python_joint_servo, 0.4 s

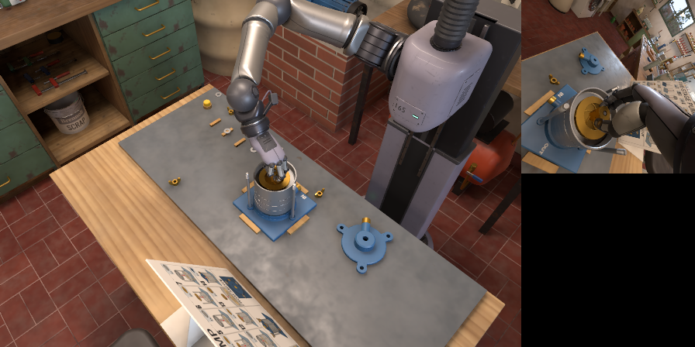R joints 123 55 55 100 -43 -57 -57, 473 -123 1020, 0 -2 -100, 10 99 -2, 17, tips 12 25 104, 20 55 105, 5 54 105, -8 34 52. Torso joints 785. Base. Camera 883 305 1755, -41 -47 -78, -73 68 -3
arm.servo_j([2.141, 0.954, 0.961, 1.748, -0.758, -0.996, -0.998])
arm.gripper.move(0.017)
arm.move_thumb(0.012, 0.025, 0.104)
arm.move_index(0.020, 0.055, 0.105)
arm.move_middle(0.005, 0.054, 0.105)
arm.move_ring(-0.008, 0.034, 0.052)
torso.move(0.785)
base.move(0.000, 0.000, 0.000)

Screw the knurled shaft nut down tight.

arm.servo_j([2.593, 0.852, 0.492, 2.109, -1.356, -0.517, 0.362])
arm.gripper.move(0.002)
arm.move_thumb(0.014, 0.038, 0.100)
arm.move_index(0.019, 0.046, 0.103)
arm.move_middle(0.005, 0.048, 0.103)
arm.move_ring(-0.008, 0.034, 0.049)
